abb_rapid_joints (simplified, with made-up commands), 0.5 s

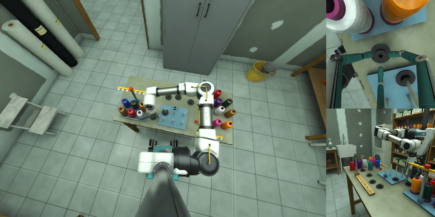R joints 96 10 -105 101 -90 75 -35, 385 103 50, -1 0 -100, 58 -82 -1, 43, tips 0 -28 199, 24 14 199, -24 14 199. Torso joints 335. Base. Camera 75 -1 1034, 36 1 -93, 3 -100 0
MoveAbsJ [95.8,10.2,-105.4,100.9,-89.8,74.7,-35.0], v10, fine, tool0;
g_MoveTo 42.6;
Set_thumb [0.0,-27.8,198.9];
Set_index [24.0,14.1,199.3];
Set_middle [-23.9,13.7,199.2];
Set_torso [334.8];
Set_base [0.0,0.0,0.0];

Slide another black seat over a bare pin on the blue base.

MoveAbsJ [93.7,9.2,-107.3,99.8,-92.3,73.4,-34.4], v60, fine, tool0;
g_MoveTo 42.7;
Set_thumb [0.0,-27.9,198.9];
Set_index [24.3,13.5,199.2];
Set_middle [-23.8,13.6,199.2];
Set_base [0.0,0.2,0.0];
